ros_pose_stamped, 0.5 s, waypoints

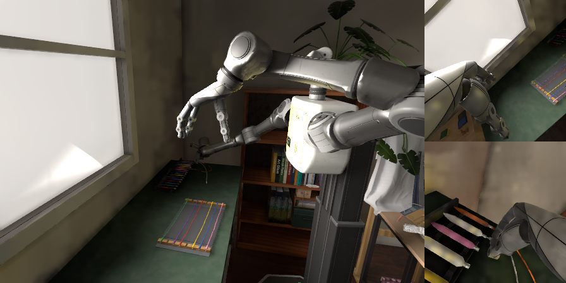R 608 -737 21, 26 -2 -97, -7 -100 0, 0, tips 18 42 122, 20 57 123, 7 48 69, -11 46 62. L 482 380 548, 0 0 -100, -94 34 0, 104, tips 9 10 133, 25 -112 135, 6 -113 135, -11 -113 131. Base. Camera 451 1007 718, 2 -96 -29, -100 -3 2
right_pose: {position: {x: 0.6081, y: -0.7368, z: 0.0214}, orientation: {x: 0.991, y: -0.033, z: 0.131, w: 0.004}}
right_gripper: {position: 0.0000}
right_thumb: {thumb_x: 0.0182, thumb_y: 0.0416, thumb_z: 0.1220}
right_index: {index_x: 0.0198, index_y: 0.0572, index_z: 0.1233}
right_middle: {middle_x: 0.0073, middle_y: 0.0479, middle_z: 0.0695}
right_ring: {ring_x: -0.0107, ring_y: 0.0462, ring_z: 0.0624}
left_pose: {position: {x: 0.4822, y: 0.3797, z: 0.5481}, orientation: {x: -0.574, y: 0.819, z: 0.002, w: 0.001}}
left_gripper: {position: 0.1037}
left_thumb: {thumb_x: 0.0088, thumb_y: 0.0100, thumb_z: 0.1331}
left_index: {index_x: 0.0249, index_y: -0.1124, index_z: 0.1349}
left_middle: {middle_x: 0.0065, middle_y: -0.1126, middle_z: 0.1353}
left_ring: {ring_x: -0.0113, ring_y: -0.1133, ring_z: 0.1313}
base: {forward: 0.0000, left: 0.0000, turn_left: 0.000}

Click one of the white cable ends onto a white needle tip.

right_pose: {position: {x: 0.6112, y: -0.7367, z: 0.0213}, orientation: {x: 0.991, y: -0.033, z: 0.131, w: 0.004}}
right_thumb: {thumb_x: 0.0202, thumb_y: 0.0576, thumb_z: 0.1150}
right_index: {index_x: 0.0227, index_y: 0.0432, index_z: 0.1143}
right_middle: {middle_x: 0.0073, middle_y: 0.0478, middle_z: 0.0686}
right_ring: {ring_x: -0.0107, ring_y: 0.0460, ring_z: 0.0615}
left_pose: {position: {x: 0.4821, y: 0.3797, z: 0.5482}, orientation: {x: -0.574, y: 0.819, z: 0.002, w: 0.001}}
base: {forward: 0.0002, left: 0.0000, turn_left: 0.001}
